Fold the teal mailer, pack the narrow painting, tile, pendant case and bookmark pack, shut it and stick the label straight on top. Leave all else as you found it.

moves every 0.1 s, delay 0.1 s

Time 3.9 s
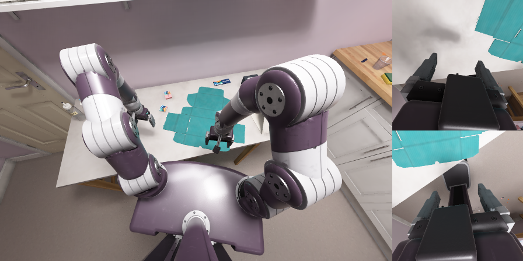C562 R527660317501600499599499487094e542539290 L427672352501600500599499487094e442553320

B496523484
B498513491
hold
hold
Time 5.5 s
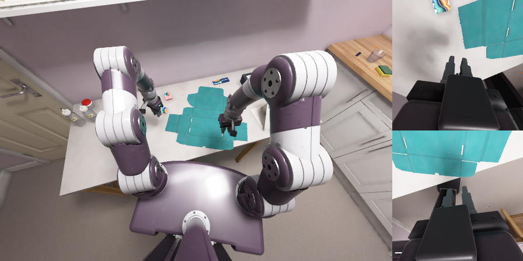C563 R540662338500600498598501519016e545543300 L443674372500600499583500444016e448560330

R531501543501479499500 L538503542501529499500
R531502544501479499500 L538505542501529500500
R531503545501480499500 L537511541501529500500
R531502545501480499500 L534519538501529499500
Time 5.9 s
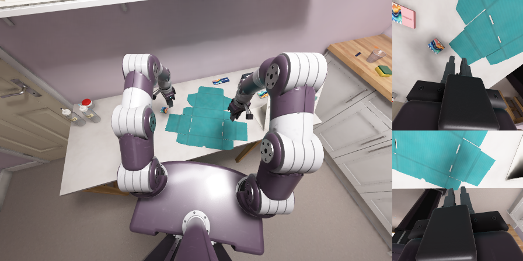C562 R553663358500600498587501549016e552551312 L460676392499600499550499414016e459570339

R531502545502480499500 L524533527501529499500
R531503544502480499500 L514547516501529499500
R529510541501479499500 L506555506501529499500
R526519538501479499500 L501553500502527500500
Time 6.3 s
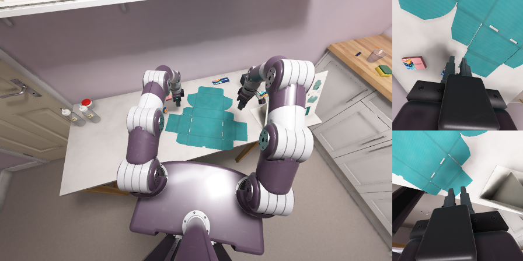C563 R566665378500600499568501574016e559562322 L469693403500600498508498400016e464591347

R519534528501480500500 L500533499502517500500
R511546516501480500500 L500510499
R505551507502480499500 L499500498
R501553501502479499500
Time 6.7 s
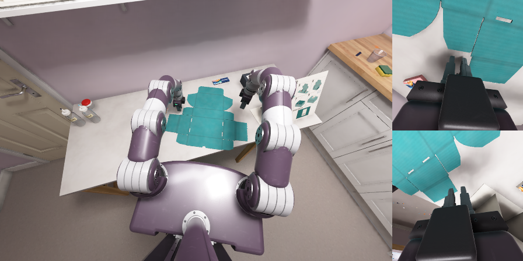C563 R573682389500600499542501591016e564582331 L469705402500600500487500401016e465603348

R500554500501479500500
R500552500501481500500 L500500499
R499538499501488500500 L500506499
R499521499 L500511499
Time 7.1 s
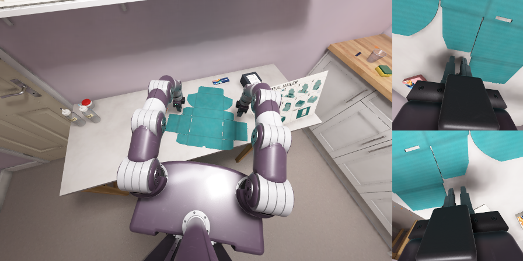C563 R574705389500600498514502599016e565601335 L469705403500600500488500401016e465603348

R499511499 L499510498
R499507499 L500507499
R500506499 L500506499
R500505499 L500506499
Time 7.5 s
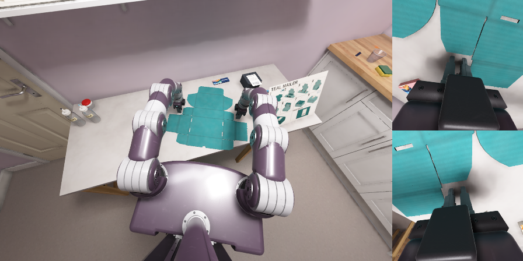C563 R574710389500600499512501599016e565608336 L469709403500600500488500401017e465608349

hold
hold
R493501500501496500500 L507504499
R488501500501493499500 L512502500
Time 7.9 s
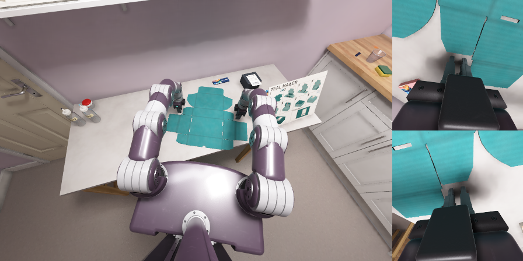C562 R573711390500600500511500599016e565610337 L469709404500600500487500401017e465609350

R489501500503495499500 L511501499
R493500500506498500500
R493500499511499500500
R493499499515500499500
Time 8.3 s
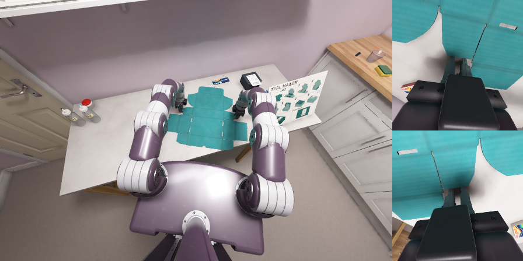C562 R571710390502600507505493600017e563605336 L471709404499600500487500401016e467609349

R493498499511504500500
R492496500505507502500
R491491500502508503500
R489485500501507503500
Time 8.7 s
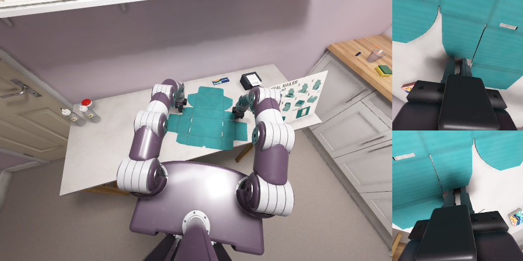C562 R570709389504598520513479597016e562598334 L471709404499600500487500401016e466609349

R486481501499503503500
R483481501496500503500
R481485502494498502500
R478490502493496502500
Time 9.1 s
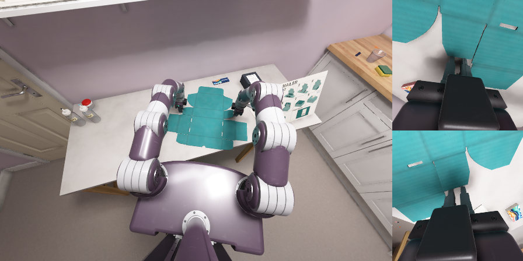C562 R567700390504599517517483597016e560591334 L471709404498600500488500401016e467609349

R471494503492496503500
R466496504492498502500
R464502504492499502500
R465507504494500502500
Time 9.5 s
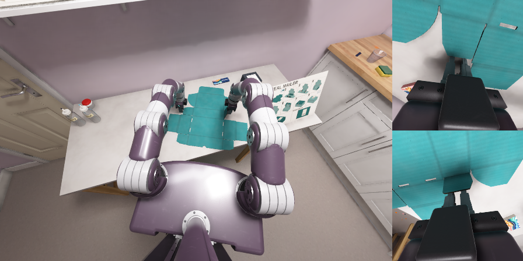C563 R554698391501600504512495599016e554593335 L472709403499600500487500401016e467609349

R469516503497500501500
R476522502
R486522501
R494518500
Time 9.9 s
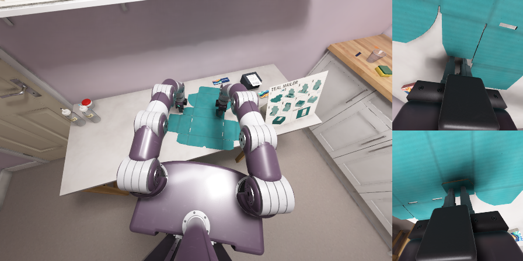C563 R542705392501600500512500599016e547605337 L472709403500600500487500401016e467609349

R498511499 L504500498503503499500
R500506499 L506500498506507499500
R500507499 L506499498511505498500
R499507499 L506498497514502497500
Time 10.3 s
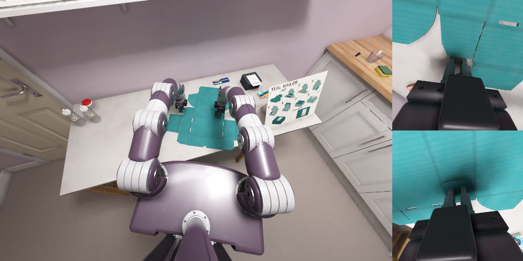C562 R541708394500600500512500599016e546610337 L472709404500600507482507402016e468606349

L506497497510497497500
L507496497504494497500
L508490498501492497500
L509485498499493497500
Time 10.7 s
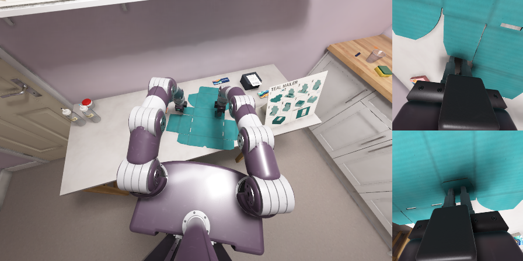C562 R541708394500600500512500599016e546610338 L473707404502598521489521403016e468598347

L513482498497497498500
L516482498496500499500
L520485497494502500500
L523489497493504500500
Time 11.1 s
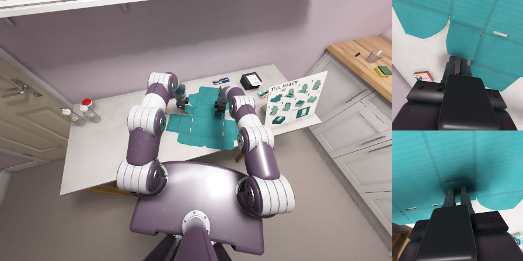C562 R541708394501600500512500599016e546611338 L476699404501598517492517402016e469592347

L530494496492504500500
L535496495491502501500
L537502495492501501500
L536508495494500500500
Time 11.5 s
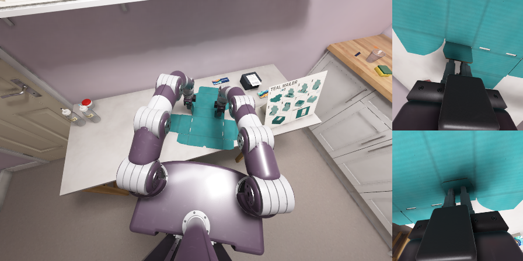C562 R540708394500600500512500599016e545610338 L489696402500600505488505401016e476594347

L530516495496500500500
L524522496
L515522498
L507518500501500499500
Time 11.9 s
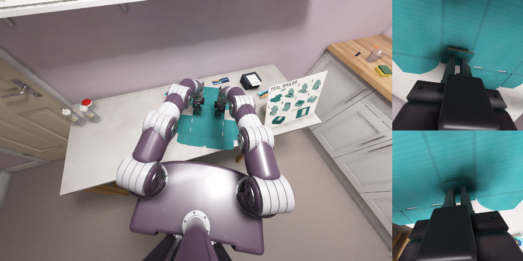C562 R540708394500600500512500599016e545610338 L501704400499600499488499401016e483606346

L502512500
L500507500
L500506500
hold
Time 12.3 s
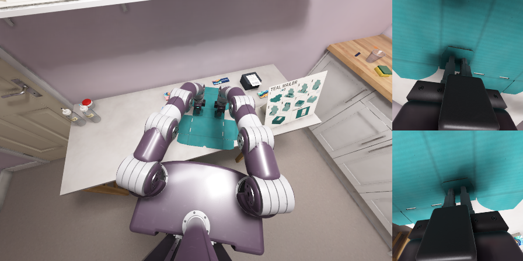C562 R541708394500600500512500599016e546611338 L503707401500600500488500401016e484611347

hold
R494506500 L495505501
R489505501 L490504503
R485505502 L485505503
R485505502 L484504502
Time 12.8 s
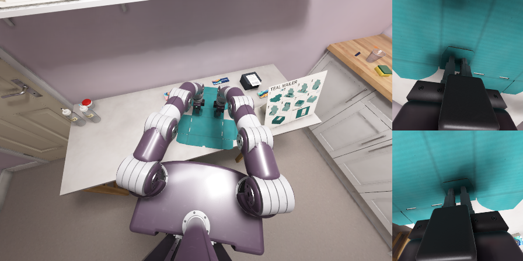C562 R538708395500600500512500599016e544611338 L501707401500600500488500401016e483611347

R489505500 L489504501
R495505499
hold
L498504498
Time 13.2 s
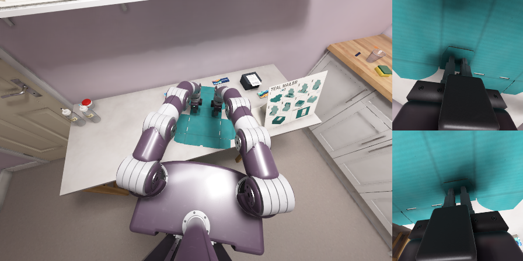C562 R535708395500600500512500599016e542613337 L497707402501600500488500401016e481611347

hold
R500501498 L497501499
R509484497 L492483500
R522466495 L485465501
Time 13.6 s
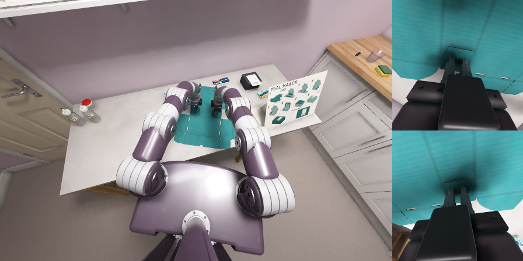C562 R535708395500600500512500599016e542613337 L497707402501600500488500401016e481610347

R536467489 L470467499
R545482480 L456483493
R541492470 L454492482
R531497460 L459496470
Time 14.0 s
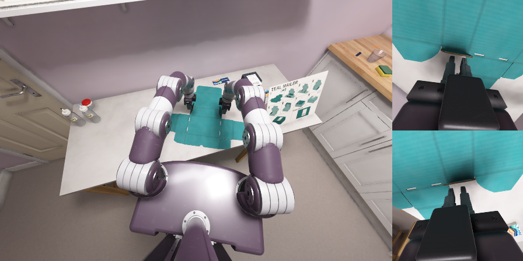C563 R549698390500600501512499599016e551595336 L485696400501600500488501401016e474596346

R520499452 L467499459
R512500447 L474500452
R510501445 L477501450
R509503446 L477502451
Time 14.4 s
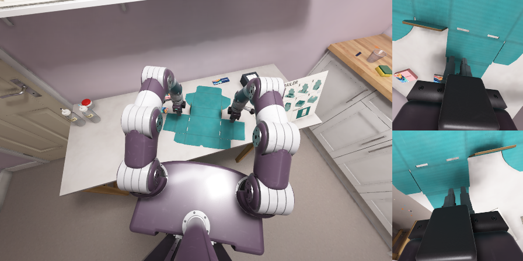C563 R559697371500600501512499599016e557582330 L470696384501600501488501401016e466582342

R507505447 L478504451
R506508447 L480507451
R502516450 L485516452
R498523456 L490523456
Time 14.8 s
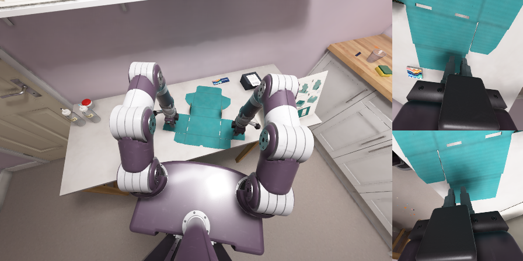C563 R563700347500600501512499599016e560575325 L461698363500600501488501401016e460575337

R498522474 L495521474
R499516492 L499516492
R500510499 L500510499
R500506500 L500506499
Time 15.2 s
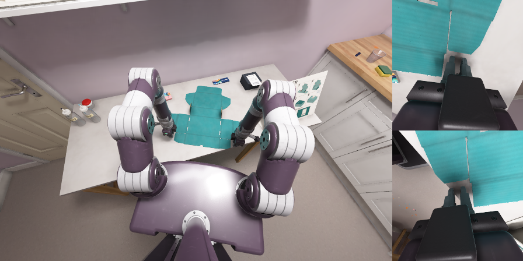C562 R562709336500600500512500599016e561581326 L458707351500600500488500401016e459581338

R500504499 L500504498
R500503499500500500500 L500503498
R500504499 L500502499
hold
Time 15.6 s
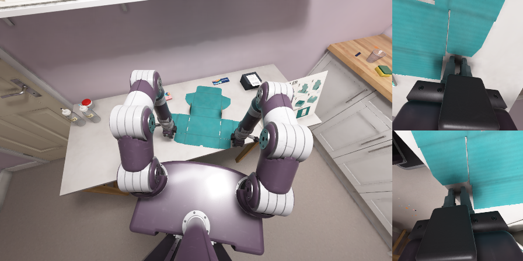C562 R562710336500600500512500599016e561583326 L458709351500600500488500401016e459583339

hold
R493502500500504500500 L505501498500501500500
R487501500500507500500 L509501495
R487500501498506500500
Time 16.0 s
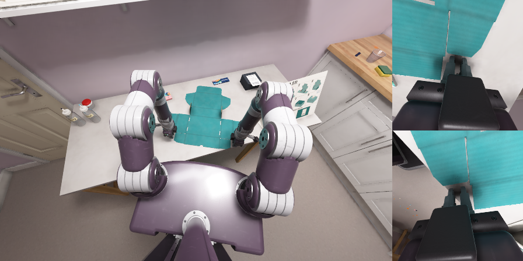C562 R561710336500600499515501599016e560583326 L459709351500600500487500401016e459583339

R491500500494502501500
R492499501489500502500 L503501497
R492498501486500504500
R491497501490497504500
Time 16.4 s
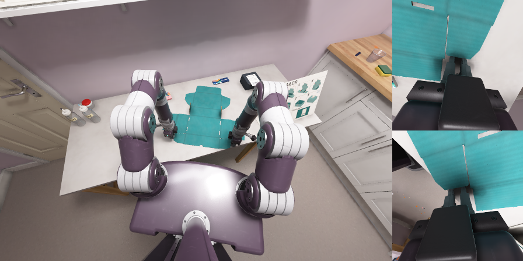C562 R559710336501599489519510598016e557584328 L459709350500600500487500401016e459583339

R490496501496494504500 L504501497
R490490501499492505500
R489484501500492505500
R486482501502496503500
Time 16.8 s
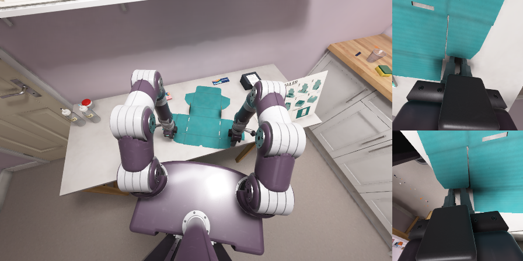C562 R558707336500598479510521597016e557583328 L459709350500600500487500401016e459583339

R483483501504500502500
R480486501505503502500
R476489501506503502500
R470494502507502501500
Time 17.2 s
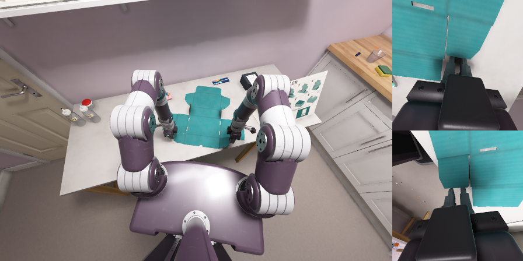C562 R554699337500599485510515598016e554575325 L459709350500600500487500401016e460583339

R466497503508502500500
R464500505508502500500
R464507504507500500500
R469516503
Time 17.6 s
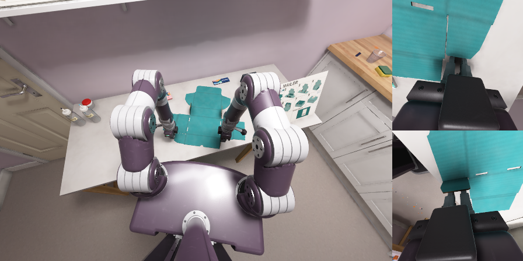C562 R540697339500600496513504599016e543572322 L461709350500600500487500401016e461583339

R477522502501500501500
R486521502
R493517501 L503501499500499500500
R497511500 L504500499497496500500
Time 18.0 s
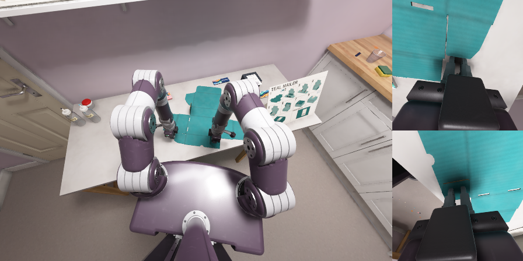C562 R530706340501600499513501599016e534580324 L461709350500600500487500401016e461583339

R500506499 L505500498494493501500
R500507499 L506499499489495502500
L506498499485499502500
L507497499489503500500
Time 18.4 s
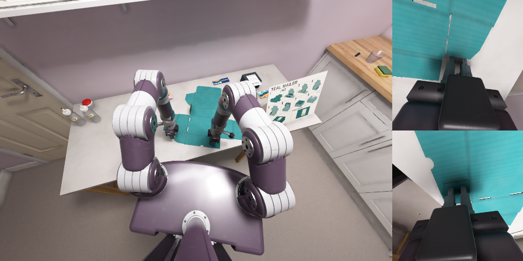C562 R529708341500600500513500599016e534582325 L461709350498599490493490401016e462584341

L507496499495506498500
L508490499498507497500
L510484498499507496500
L513482498502504497500
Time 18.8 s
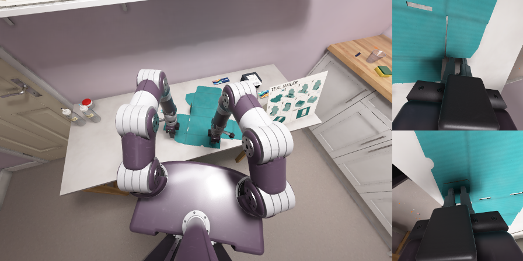C562 R529708341500600500513500599016e534582325 L462706350496598479486479403016e464584341

L516483497504500498500
L520485496505498498500
L523488495505497498500
L530494494506497498500
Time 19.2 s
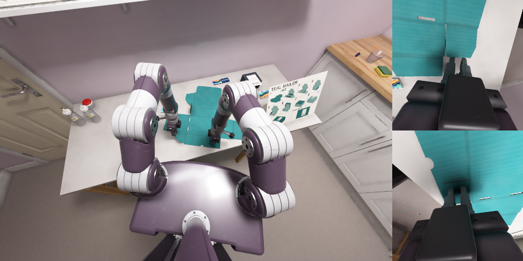C562 R529708341500600500513500599016e534582326 L466698350497599486484485402016e467575338

L535496495507498497500
L537501495508499497500
L535507494506500498500
L530515496503500499500
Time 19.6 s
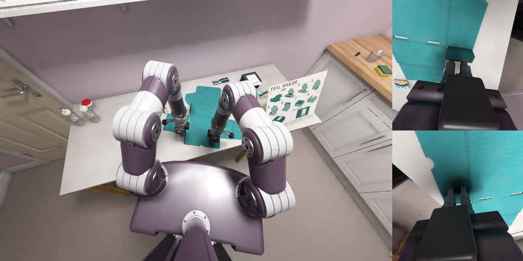C562 R528708341500600500513500599016e533582325 L480696348499600497487497401016e476572333

L524522497
L515522498
L507517499
L503511499501500499500
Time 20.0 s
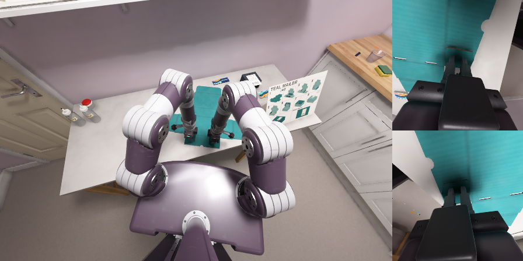C562 R528708341500600500513500599016e533582325 L490705346499600499487499401016e485580333

L501506499
R499499500500500500500 L500502500500500500500
hold
hold
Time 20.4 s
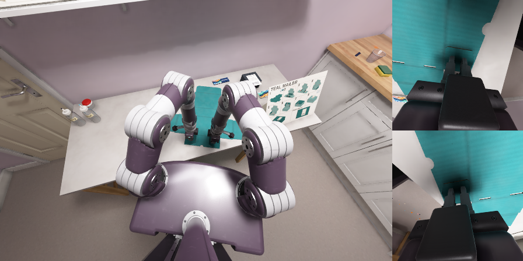C562 R528707341500600500513500599016e533582325 L491707346500600499487499401016e486581333

L499500499
hold
R505492498500500500484 L497491499500500500540
R515475496 L492474499500500500540
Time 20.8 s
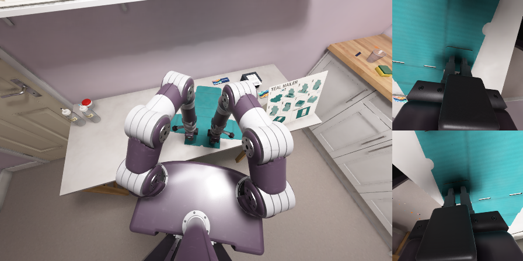C562 R528707340500600500513500599016e533582324 L491707346500600499487499401016e486581333

R525468493 L485463499500500500540
R531478489 L476462501500500501533
R531490484 L480467510
R527497479 L500473525
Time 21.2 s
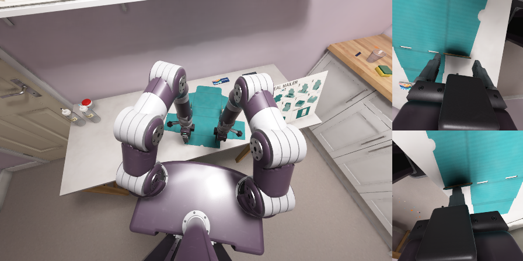C562 R538697338499600500513500599000e541571321 L484693346500600500487500401088e479568329

R519501475500500499500 L520481535499500499500
R507507470 L533493535499500496500
R492510472 L539503531499500492500
R478510481e478509503 L541509527499500488500
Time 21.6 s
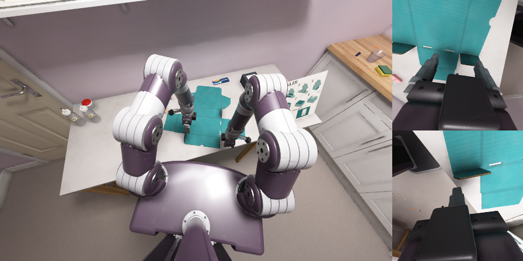C562 R545698327500600500513500599000e546570319 L490685360502600498487499401088e479566330

R476507490 L542516520499499486500
R486503497 L542524513499499485500
L542529505499499485500
R501499499500500501500 L541533498499500485500
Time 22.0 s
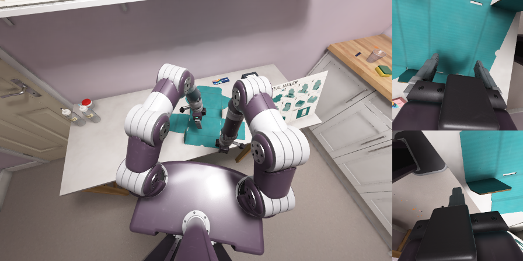C563 R538701322501600500513500599000e539573319 L509692369521598496488498401088e484578335

R501499499 L531528496500500487500
L514513497
L502502498501499497500
hold
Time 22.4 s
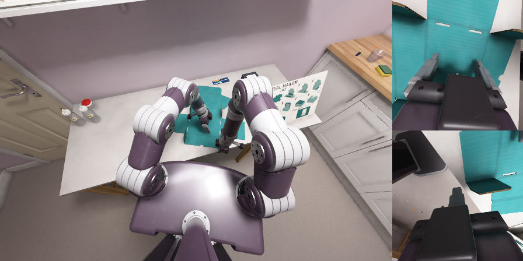C563 R538701322500600500513500599000e539573319 L522703369536593495487499401088e486591337

hold
hold
R500500503 L500505501
R500501506 L500510501
